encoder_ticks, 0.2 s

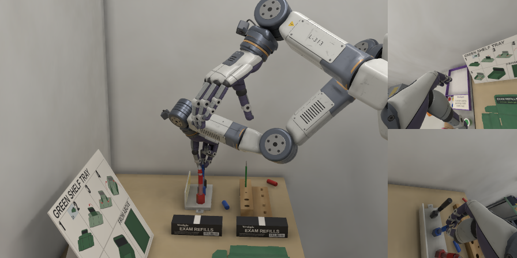R joints 41 13 50 69 -62 -110 94, 400 -614 126, 1 -1 -100, -93 -37 -1, 4, tips 14 36 124, 24 54 126, 6 56 125, -10 43 56, -22 41 51. L joints 91 12 -66 83 53 -98 61, 626 -8 452, 0 0 -100, -100 0 0, 96, tips 15 12 123, 21 -106 124, 4 -106 125, -13 -107 122, -28 -104 102. Torso joints 851. Base. Camera 1090 915 718, -38 -88 -27, -92 40 0
2510,2191,2616,2835,1347,796,3117,4,14,36,124,24,54,126,6,56,125,-10,43,56,-22,41,51,3088,2183,1293,2991,2653,929,2741,96,15,12,123,21,-106,124,4,-106,125,-13,-107,122,-28,-104,102,851,0,0,2048

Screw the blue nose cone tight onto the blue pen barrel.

2688,2241,2833,2628,1178,765,3443,0,16,47,121,23,49,124,5,50,122,-10,43,56,-21,41,52,3088,2181,1293,2992,2653,928,2742,96,15,12,123,21,-106,124,4,-106,125,-13,-107,122,-28,-104,102,851,0,0,2048
